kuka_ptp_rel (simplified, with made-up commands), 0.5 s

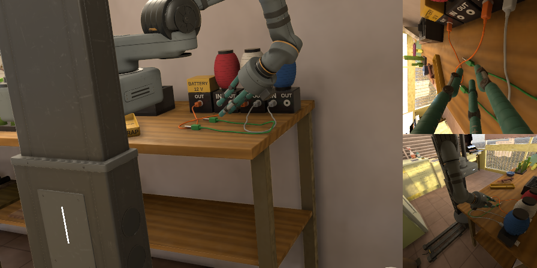R joints 71 -48 62 101 -93 -66 -111, 511 -65 832, 19 77 -61, 76 -51 -40, 33. Torso joints 742. Base. Camera -817 -718 1127, 85 48 -24, 47 -88 -10

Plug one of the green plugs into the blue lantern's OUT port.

PTP_REL {A1 3.47, A2 -2.77, A3 -1.73, A4 6.28, A5 -1.95, A6 0.62, A7 -5.82}
